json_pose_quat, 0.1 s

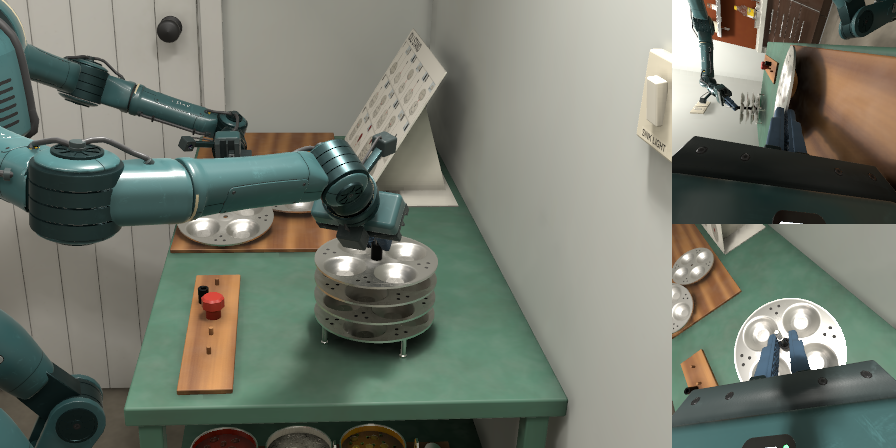R 613 -247 143, 42 58 -70, 81 -59 1, 15. L 461 220 48, -15 -95 -27, 5 26 -96, 3. Base. Camera 305 -1276 628, 22 89 -40, 97 -23 2
{"right": {"position": [0.613, -0.247, 0.143], "rotation": [0.174, -0.820, -0.421, -0.347], "gripper": 0.015}, "left": {"position": [0.461, 0.220, 0.048], "rotation": [0.043, -0.065, -0.793, 0.604], "gripper": 0.003}, "base": [0.000, 0.000, 0.000]}

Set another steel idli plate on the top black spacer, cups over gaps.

{"right": {"position": [0.613, -0.248, 0.141], "rotation": [0.174, -0.821, -0.421, -0.346], "gripper": 0.000}, "left": {"rotation": [0.044, -0.065, -0.794, 0.602], "gripper": 0.000}}
